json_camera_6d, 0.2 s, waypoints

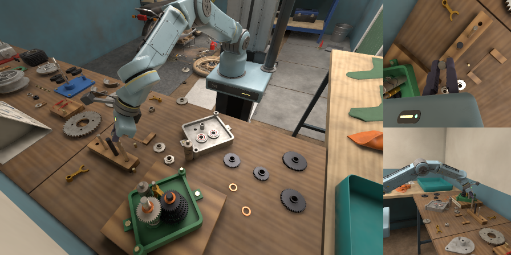R -226 17 524, -51 74 44, -38 -65 65, 14. Base. Camera 538, -3 -69 -72
{"arm": {"position": [-0.226, 0.017, 0.524], "rotation": [-0.772, -0.158, -0.616, -0.385, -0.655, 0.651], "gripper": 0.014}, "base": [0.000, 0.000, 0.000]}

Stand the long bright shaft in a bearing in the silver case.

{"arm": {"position": [-0.218, -0.014, 0.497], "rotation": [-0.772, -0.157, -0.615, -0.384, -0.656, 0.650], "gripper": 0.000}, "base": [0.000, 0.000, 0.000]}
